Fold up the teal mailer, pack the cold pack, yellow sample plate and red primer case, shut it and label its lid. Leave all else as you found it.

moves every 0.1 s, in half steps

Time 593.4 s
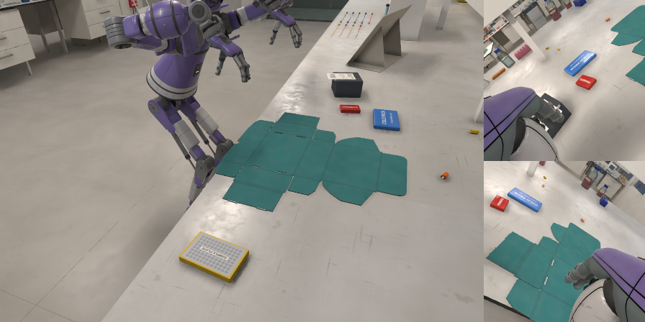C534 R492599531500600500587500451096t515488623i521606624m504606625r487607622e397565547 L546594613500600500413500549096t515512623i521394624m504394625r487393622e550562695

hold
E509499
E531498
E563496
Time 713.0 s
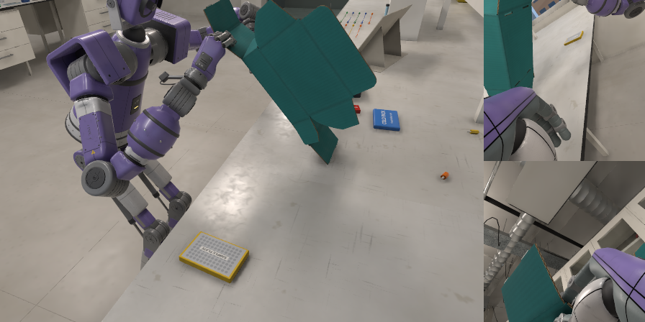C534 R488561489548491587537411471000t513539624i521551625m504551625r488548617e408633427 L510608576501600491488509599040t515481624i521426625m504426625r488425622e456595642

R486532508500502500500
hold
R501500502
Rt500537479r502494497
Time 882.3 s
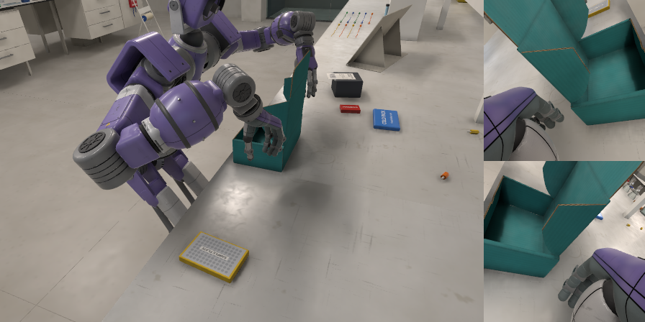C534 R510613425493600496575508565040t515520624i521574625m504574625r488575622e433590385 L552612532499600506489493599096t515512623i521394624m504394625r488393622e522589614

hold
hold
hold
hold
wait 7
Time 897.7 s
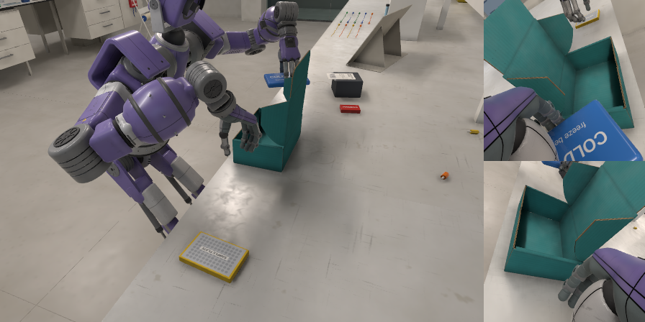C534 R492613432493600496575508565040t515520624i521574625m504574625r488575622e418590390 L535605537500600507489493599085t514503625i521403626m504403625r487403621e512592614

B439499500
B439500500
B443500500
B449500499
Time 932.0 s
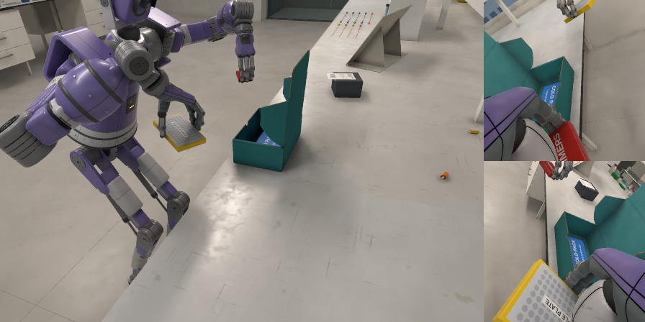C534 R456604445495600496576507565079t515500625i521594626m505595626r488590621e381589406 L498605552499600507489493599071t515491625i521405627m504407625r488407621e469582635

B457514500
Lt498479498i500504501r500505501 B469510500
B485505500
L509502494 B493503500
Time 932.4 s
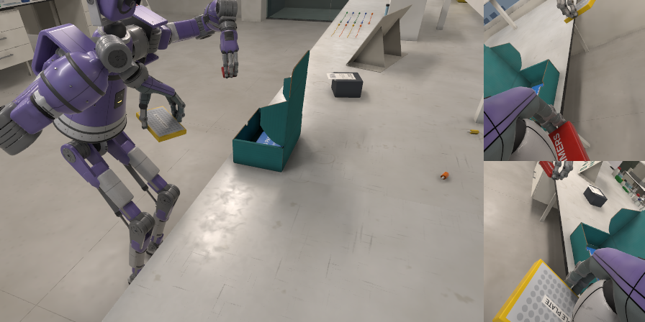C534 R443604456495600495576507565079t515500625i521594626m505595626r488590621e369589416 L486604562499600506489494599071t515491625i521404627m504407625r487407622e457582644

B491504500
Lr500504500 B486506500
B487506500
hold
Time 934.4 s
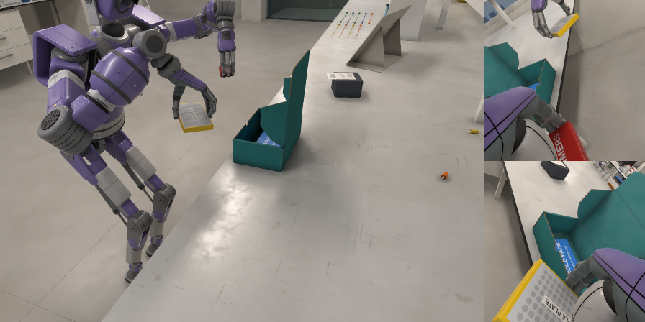C534 R467605469495599489594508532079t515500625i521594626m505595626r488590621e397594425 L483605565499600507489493599071t514491625i521404627m504407625r487407622e454582648

R589502536491536495500
R589502536491536495500
R589502536491536495500
R587502534491536495500
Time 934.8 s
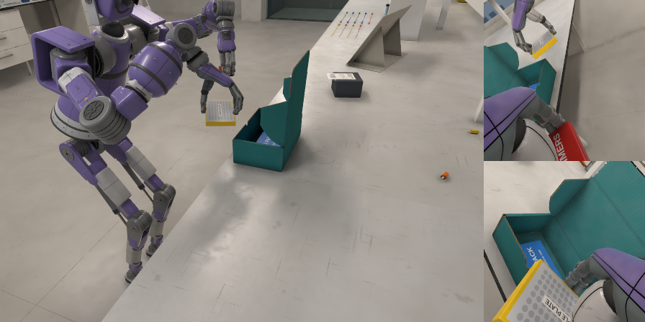C534 R486606476494599485600507505079t515500625i521594626m505595626r488590621e417593436 L483605565499600507489493599071t515491625i520404627m504407625r487407622e454582648

R587502534491534495500
R587502534490534496500
R589504534490536496500
R585506531491536495500
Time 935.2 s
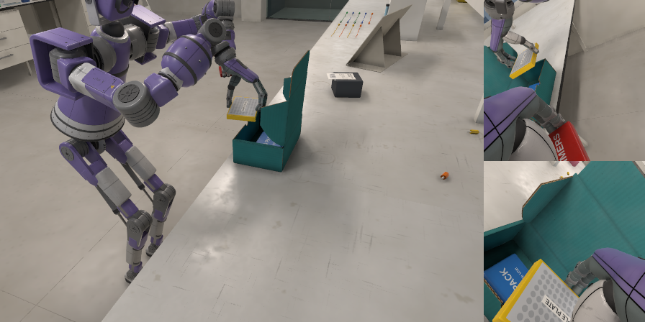C534 R504606483492598480598504479079t515500625i521594626m505595626r488590621e433589451 L483605565499600507489493599071t515491625i520404627m504407625r487407622e454582648

R584514527491534495500t500520500i500486501m499492500e552466576
R569534511493522494500e530474548
R555550498e516498528
R531540492
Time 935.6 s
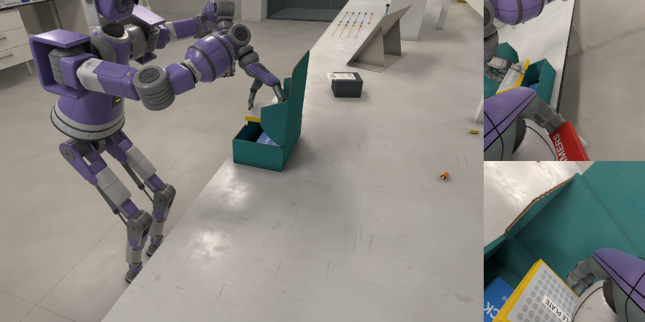C534 R519612486490597477593501463079t515500625i521594626m504595626r488590621e441584463 L483605566499600507489493599071t515491625i520404627m504407625r487407622e454582648

R511516496
hold
hold
hold
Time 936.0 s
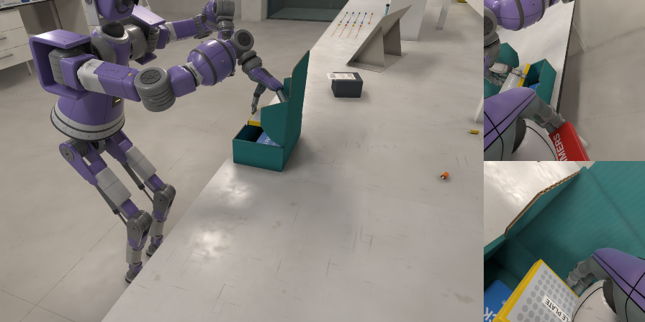C534 R520614486491597477593500463079t515500625i521594626m504595626r488590621e441585464 L483605565499600507489493599071t515491625i520404627m504407625r487407622e454582648

hold
R502500499
hold
hold
hold
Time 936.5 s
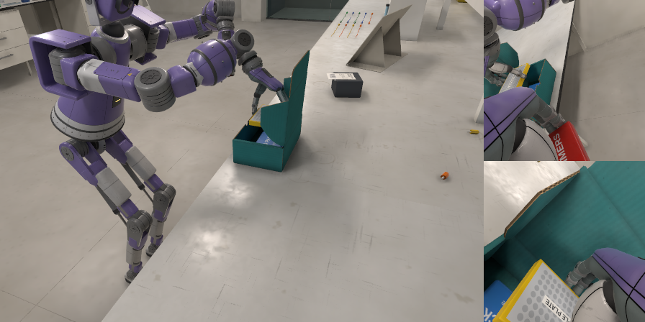C534 R521614485491597477593500463079t515500625i521594626m504595626r488590621e441585464 L483605565499600507489493599071t515491625i520404627m504407625r487407622e454582648

R500528500 Lt499479498i500504501r500505501
R501556502
R501572502
R503566501 Lm501510499r500504500
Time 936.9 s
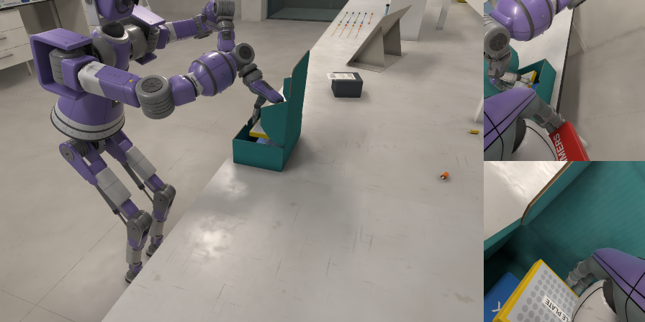C534 R521626486491597477593500463079t515500625i521594626m504595626r488590621e440591464 L483605565499600507489493599071t515491625i520404627m504407625r487407622e454582648

R500562500
R500558500
R500546500
R501530502
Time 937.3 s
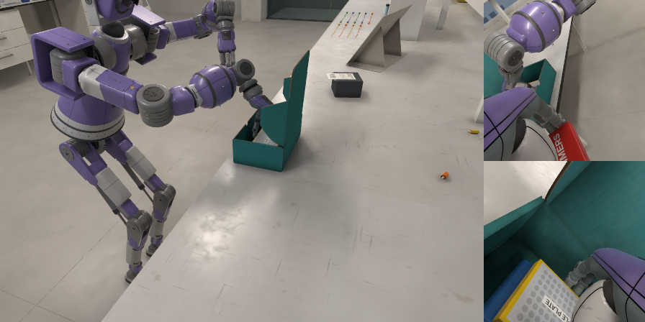C534 R521637486491597477593500463079t515500625i521594626m504595626r488590621e439597464 L483605565499600507489493599071t515491625i521404627m504407625r487407622e454582648

R501512502
R500504500
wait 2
Rt500510501i500493501m500496500
Rt500501500i500500501m500500501
Rt500499500i500501500m500501500r500501500
Rt500499500i500501500m500502500r500502500
Rt500498501i500502500m500502500r500503500
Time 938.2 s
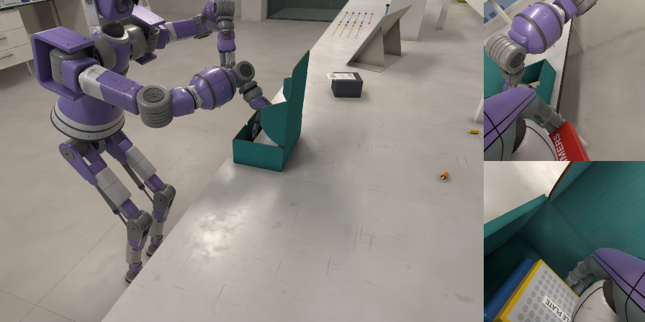C534 R521637486491597477593500463084t515497624i521596626m504597626r488590621e439598464 L483605565499600507489493599071t515491625i521404627m504407625r487407622e454582648

Rt500498500i500503500m500503500r500504500
Rt500494500i500506500m500506500r500512500 Lt498479498
Rr500511500
Rr500511500
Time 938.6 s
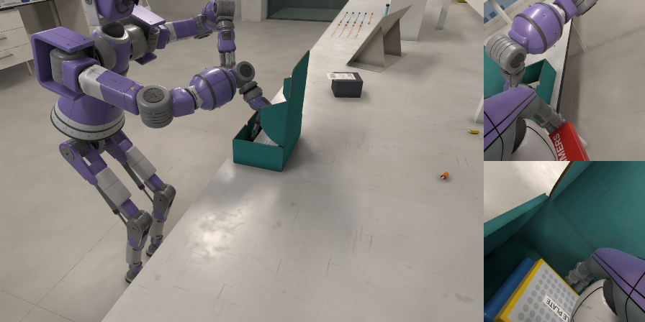C534 R521638486491597477593500463096t515491624i521602625m503602626r488602621e439598464 L483605565499600507489493599071t515491625i521404627m504407625r487407622e454582648

Ri500501500r500504500
Rr500501500
hold
Rr500499500
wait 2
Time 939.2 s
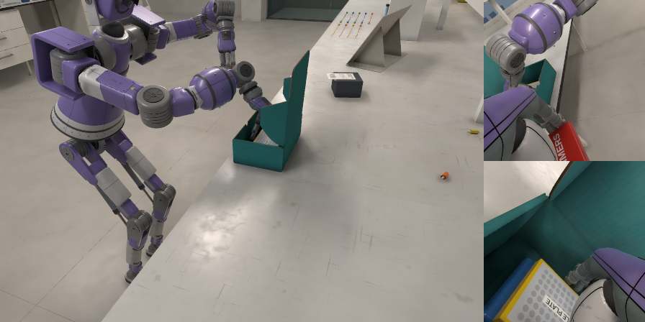C534 R521638486491597477593500463096t515491624i521603625m503603626r488604621e439598464 L483605565499600507489493599071t514491625i521404627m504407625r487407622e454582648

R500468500e503476497
R498434501
R496406501
R490400502501498502500
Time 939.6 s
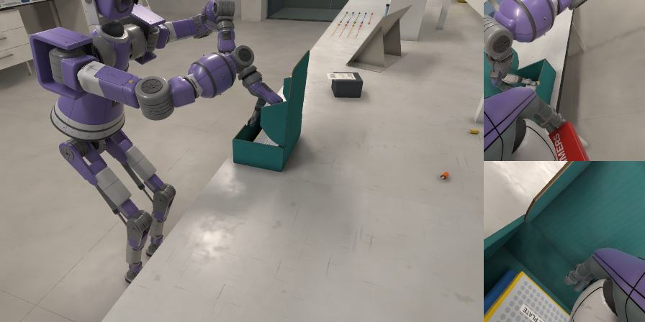C534 R520623486491597477593500463096t515491624i521603625m503603626r488604621e440591463 L483605565499600507489493599071t514491625i521404627m504407625r487407622e454582648

R470414495503490501500
R444438484505480502500
R420472472506472504500e447502416
R407492466509466505500
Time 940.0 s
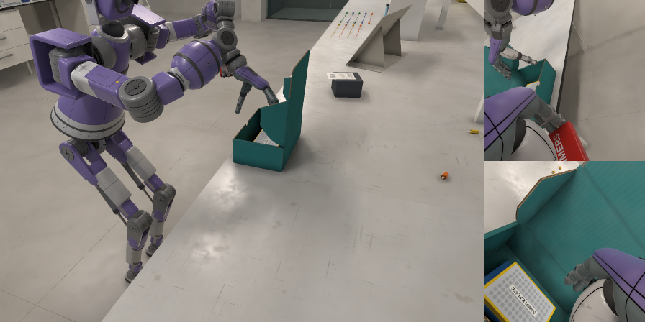C534 R508612482494598479598502479096t515491624i521603625m503603626r488604621e434587452 L483605565499600506489493599071t514491625i521404627m504407625r487407622e454582648

R402502466509464507500
R398502465509462507500
R401502466509462505500
R398502465509462505500
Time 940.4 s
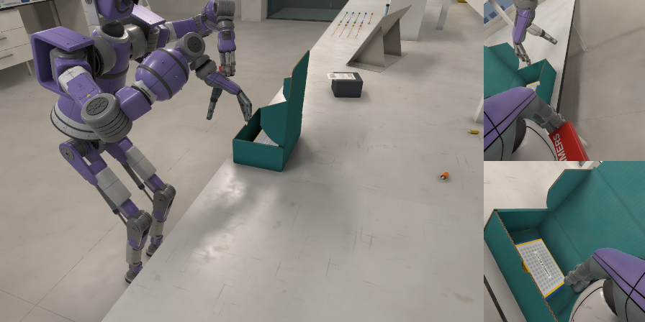C534 R487612475496599484600505507096t515491624i521603625m503603626r488604621e416592435 L483605565499600506489494599071t514491625i521404627m504407625r487407622e454582648

R400502464509462507500
R400502464509462507500 Lt500479498
R398502465509462507500
R401502466509462507500
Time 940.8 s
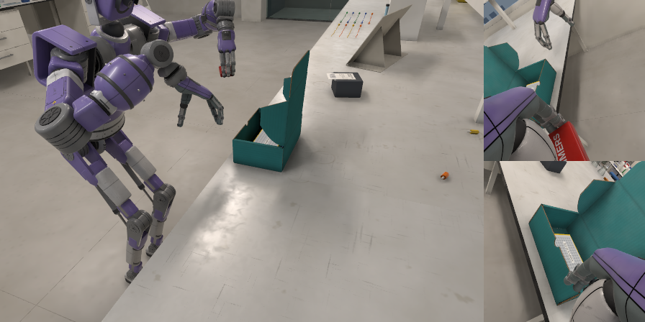C534 R465612468496599488594507535096t515491624i521603625m503603626r488604621e394593424 L483605565499600506489493599071t515491625i521404627m504407625r487407622e454582648

R400502464509462507500e375476468
R400502464511462506500
R401502466511464506500
R408500468509466505500
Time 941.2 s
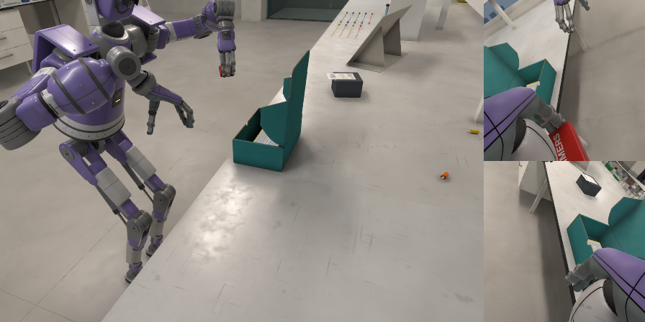C534 R444612461496600494580507559096t515491624i521603625m503603626r488604621e368587419 L483605565499600506489494599071t515491625i521404627m504407625r487407622e454582648

R442500480506478504500
R479500491
hold
hold
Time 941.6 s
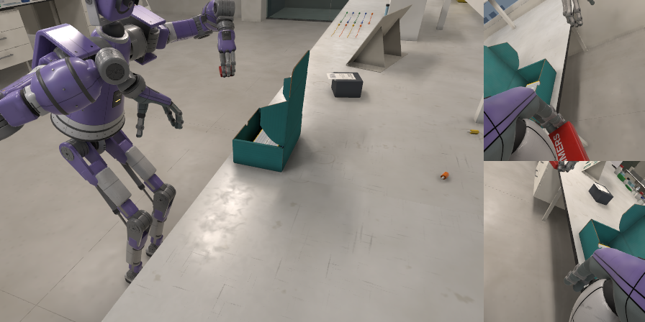C534 R439612459495600495576507564096t515491624i521603625m503603626r488604621e359583419 L483605565499600507489493599071t515491625i521404627m504407625r487407622e454582648

B501500500
B507501501
B517503502
B521504502
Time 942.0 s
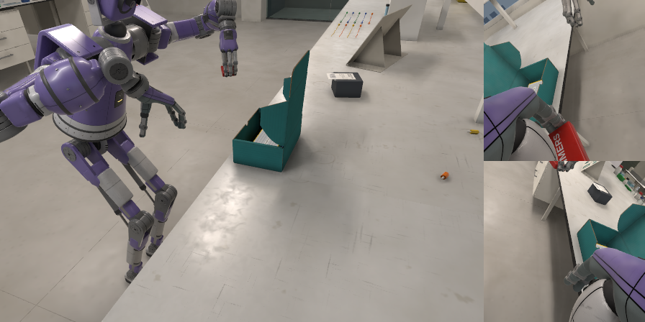C534 R443612459495600495576507565096t515491624i521603625m503603626r488604621e362583419 L487604565499600507489493599071t515491625i521404627m504407625r487407622e457582648

B515503502
B511501501
B517500499
B525500499
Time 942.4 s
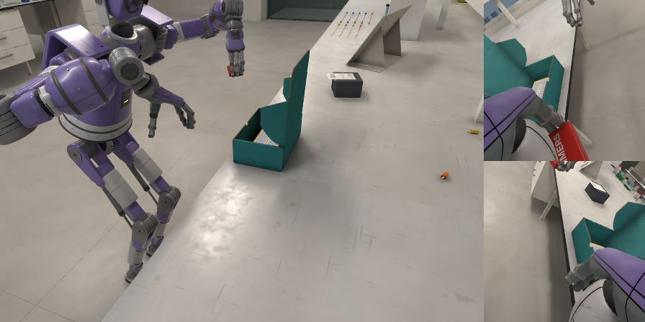C534 R449611457495600495576507565096t515491624i521603625m503603626r488604621e369583417 L493604563500600506489494599071t515491625i521404627m504407625r487407622e463582646

B524500499
R508504499 B514500500
hold
hold
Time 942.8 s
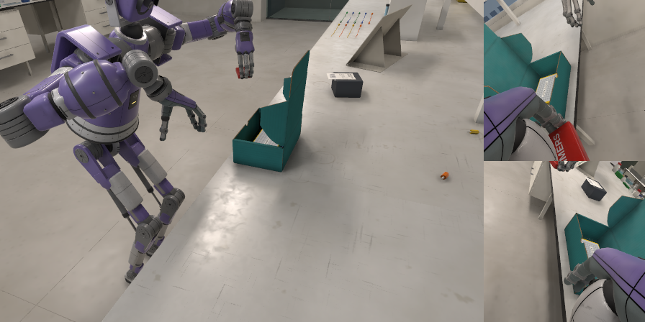C534 R456612455495600495576507565096t515491624i521603625m503603626r488604621e376583414 L499605561499600507489493599071t515491625i521404627m504407625r487407622e470582643

hold
hold
hold
hold
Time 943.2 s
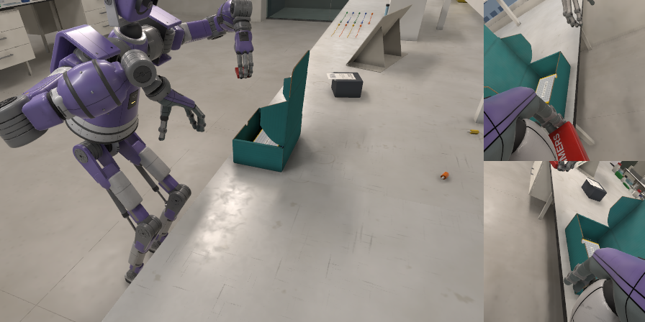C534 R456612455494600495576507565096t515491624i521603625m503603626r488604621e375583415 L499605561499600507489493599071t515491625i521404627m504407625r487407622e470582644

hold
L508500465500486500500
L518502426499470498500
L521502410497464499500
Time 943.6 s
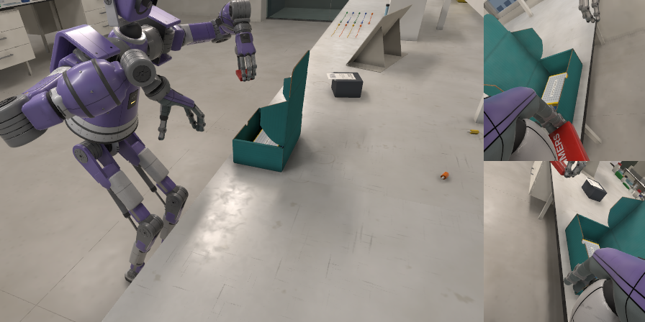C534 R455612455495600495576507565096t515491624i521603625m503603626r488604621e375583415 L501605551498600506475494597071t515491625i521404627m504407625r487407622e476585638

L519502411497464497500
L518500415497464497500
L520502413497464497500
L519502411499464496500
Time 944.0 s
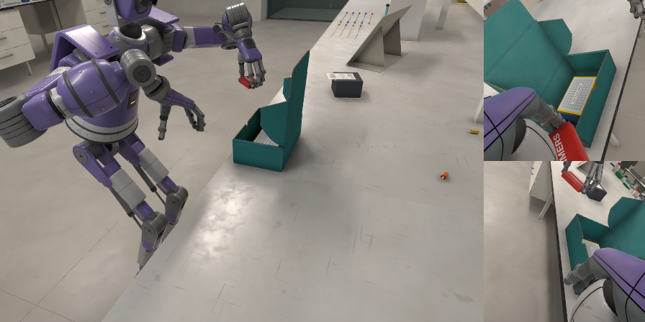C534 R455612455495600495576507565096t515491624i521603625m503603626r488604621e375583415 L505605533498600504451496587071t515491625i521404627m504407625r487407622e488588622

L519502411499464496500t501479498i500503501m500510500r501505501
L519500411497464497500
L521502412497464497500e532492406
L520502415497464499500r500503500e526488406
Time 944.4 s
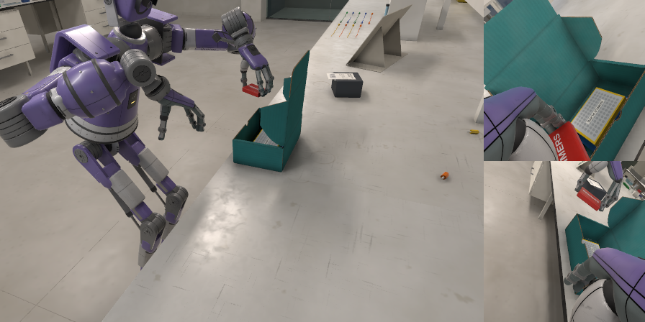C534 R455612455495600495576507565096t515491624i521603625m503603626r488604621e375583415 L510606514499600502429497571071t516491625i521404627m504407626r487407623e497588602

L520502413497464497500e520488402
L520502413499464496500
L520502413499464496500
L519506417497464497500
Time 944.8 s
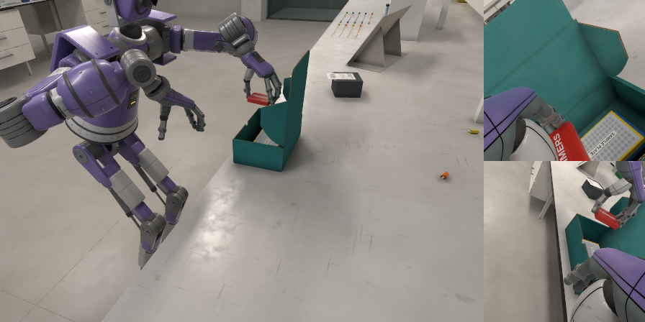C534 R455612455495600495576507565096t515491624i521603625m503603626r488604621e375583415 L514606495499600501413499550071t516491625i521404627m504407626r487407622e500585580

L522512425497466497500
L530534441499478498500
L537552462499490498500t499479498
L526540483
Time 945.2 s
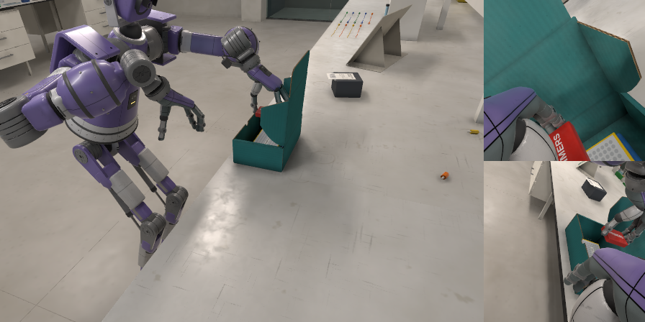C534 R455612455495600495576507565096t515491624i521603625m503603626r488604621e375583415 L520614484500600500407500537071t516491625i521404627m504407626r487407622e498587566

L512516497
hold
L500502500
L500508500
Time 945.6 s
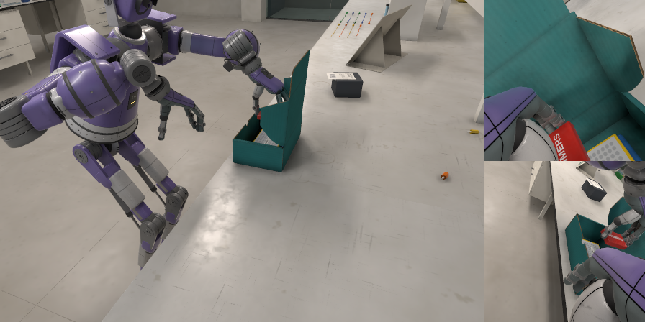C534 R455612455495600495576507565096t515491624i521603625m503603626r488604621e375583415 L521614484501600500407501537071t516491625i521404627m504407626r487407622e498588566

L500534500
L502562499e497526508
L503574497t498479498r501504500
L502574499500502500500
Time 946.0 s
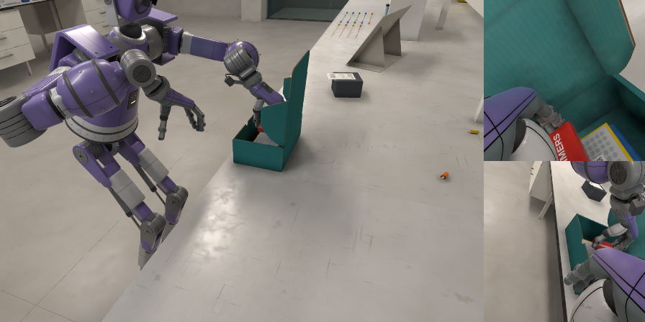C534 R455612455495600495576507565096t515491624i521603625m503603626r488604621e375583415 L521627484500600500407500537071t515491625i521404627m504407626r487407622e497593567

L500558500
L500536500
hold
L500506500
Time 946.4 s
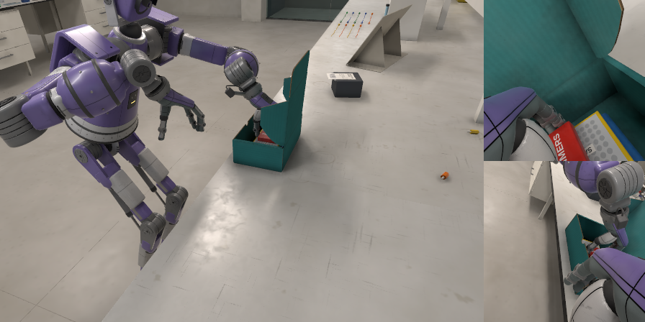C534 R455612455495600495576507565096t515491624i521603625m503603626r488604621e375583415 L521634484501600500407501538071t515491625i521404627m504407626r488407622e496598568

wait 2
Lt499484499i500503501m501507500r500503500
Lt500495500i500501500m500503500r500501500
Lt500501500i500499500m500499500r500499500
Lt500501500i500498500m500499500r500499500
